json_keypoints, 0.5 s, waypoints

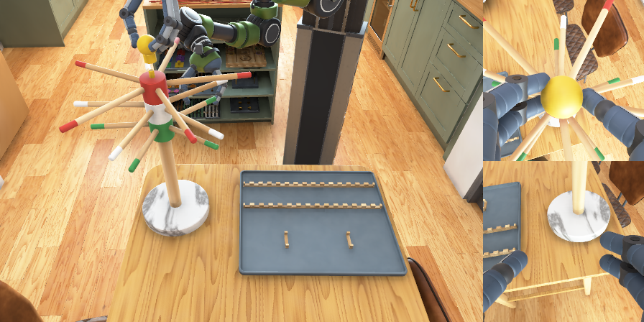R 522 -245 1165, 79 21 -57, 26 -97 0, 65, tips 0 -42 145, 12 41 146, -12 41 147. L 749 -225 1441, 58 1 -81, 2 -100 0, 26, tips 0 22 144, 12 -20 146, -12 -21 146. Base. Camera 1294 175 1762, -67 -26 -69, -36 93 0
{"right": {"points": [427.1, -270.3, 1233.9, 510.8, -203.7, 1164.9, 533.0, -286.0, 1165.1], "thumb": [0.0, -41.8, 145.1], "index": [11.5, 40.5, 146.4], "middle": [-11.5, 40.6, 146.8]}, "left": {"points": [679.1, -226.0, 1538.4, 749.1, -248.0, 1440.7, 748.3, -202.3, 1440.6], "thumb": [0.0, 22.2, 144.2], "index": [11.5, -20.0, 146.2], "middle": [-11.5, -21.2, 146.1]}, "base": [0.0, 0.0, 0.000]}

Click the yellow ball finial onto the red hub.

{"right": {"points": [427.1, -269.9, 1233.9, 510.9, -203.2, 1164.7, 533.3, -286.0, 1165.3], "index": [11.5, 40.8, 146.4], "middle": [-11.5, 41.0, 146.8]}, "left": {"points": [678.7, -226.5, 1534.5, 748.0, -240.9, 1436.4, 747.5, -210.0, 1436.4], "thumb": [0.0, -5.9, 131.1], "index": [11.5, 3.4, 136.7], "middle": [-11.5, 2.3, 136.7]}, "base": [-0.1, 0.2, 0.000]}
